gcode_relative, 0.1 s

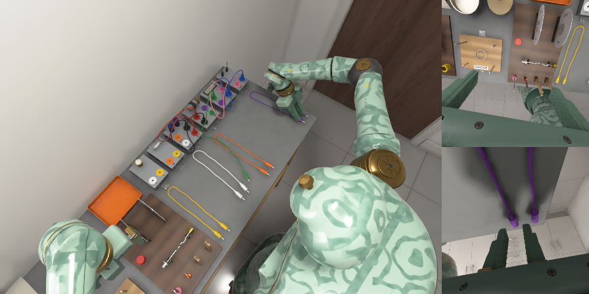R 394 -454 35, -64 -10 -76, 16 -99 0, 24. L 417 329 314, 0 0 -100, 0 -100 0, 110. Base. Camera 215 219 974, 30 -34 -89, -74 -67 0

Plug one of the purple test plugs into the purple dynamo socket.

T1 G91 G1 X0.1 Y0.7 Z-5.5 A0.0 B0.7 C-0.1 S23.7
